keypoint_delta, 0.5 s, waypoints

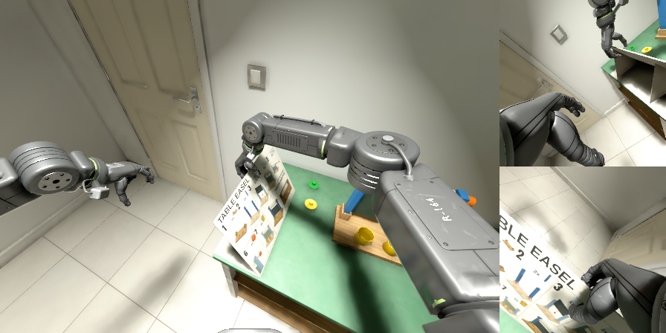R 5 490 434, 37 91 -19, -82 42 40, 31, tips 13 17 104, 18 61 105, 4 61 105, -10 62 102, -23 62 92. L -297 402 309, 0 100 0, -34 0 -94, 68, tips 13 1 105, 20 -80 106, 5 -80 105, -9 -34 55, -18 -33 50. Base. Head 0 45. Camera 732, 0 71 71, 100 0 0

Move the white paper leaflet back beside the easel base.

R500500500487507506513494494t500506500i500490500m500491500r500489500l500491500 L500500500499500496502500504t500500500i500500500m500500500r500500500l501500500 B500500500 E499500
